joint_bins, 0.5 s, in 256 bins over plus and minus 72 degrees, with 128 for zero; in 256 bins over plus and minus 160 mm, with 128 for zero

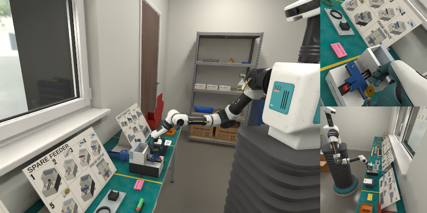R joints -2 37 99 35 -58 1, 442 -417 885, 0 -1 -100, 100 7 0, 34, tips 15 22 124, 23 71 125, 7 71 125, -10 40 66, -21 39 60. Torso joints 451. Base. Camera 623 529 1424, -19 -94 -27, -98 18 4

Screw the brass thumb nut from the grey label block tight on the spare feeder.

154 132 95 184 94 23 92 128 128 128 128 128 128 128 128 128 128 128 128 128 128 128 128 128 128 128
